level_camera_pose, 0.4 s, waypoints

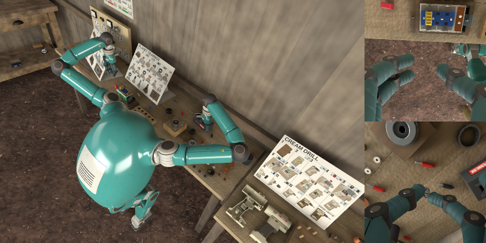R 243 924 819, 9 100 3, -9 -2 100, 34, tips 0 -9 146, 12 74 147, -12 10 145. L -367 838 1171, 0 100 0, 72 0 -69, 27, tips 0 23 145, 12 -21 146, -12 -21 147. Base. Camera 1075, 8 73 68, 99 -11 0
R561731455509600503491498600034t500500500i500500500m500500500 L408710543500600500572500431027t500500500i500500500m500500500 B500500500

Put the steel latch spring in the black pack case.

R526731474512599504509494599019t500502499i500499500m500497499
